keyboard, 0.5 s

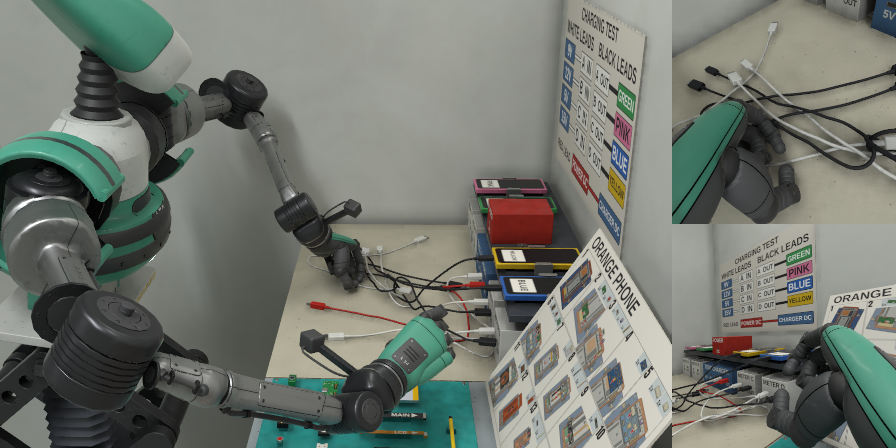R 113 591 1067, 21 41 89, 71 -68 15, 6, tips 17 31 106, 18 62 108, 6 43 74, -10 40 66, -21 39 60. L 30 715 1488, 33 93 -18, -33 -6 -94, 5, tips 17 -32 107, 18 -61 108, 6 -43 74, -10 -40 66, -21 -39 60. Base. Camera 714, -1 36 93, 100 2 0

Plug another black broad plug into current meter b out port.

L> f5 w1 x1 thumb 0 -2 -1
